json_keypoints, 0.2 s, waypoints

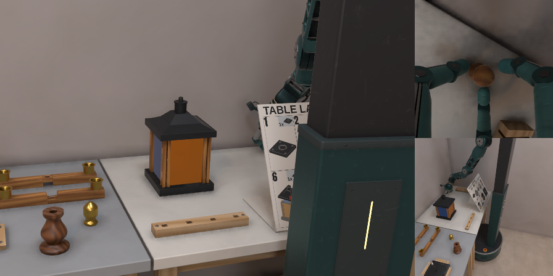R 579 -89 787, 47 -20 -86, 5 -97 26, 44, tips 0 -30 152, 26 15 152, -26 15 152. Base. Camera -1012 539 1350, 92 -24 -31, -23 -97 5
{"arm": {"points": [522.9, -64.7, 889.7, 577.7, -58.4, 778.5, 581.0, -119.9, 794.9], "thumb": [0.0, -30.1, 152.0], "index": [26.1, 15.1, 152.3], "middle": [-26.2, 15.1, 152.4]}, "base": [0.0, 0.0, 0.000]}

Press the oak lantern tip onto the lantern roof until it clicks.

{"arm": {"points": [523.2, -64.5, 889.7, 578.1, -60.6, 779.1, 581.2, -117.4, 794.3], "thumb": [0.0, -27.1, 152.0], "index": [23.1, 13.6, 152.3], "middle": [-23.2, 13.6, 152.4]}}
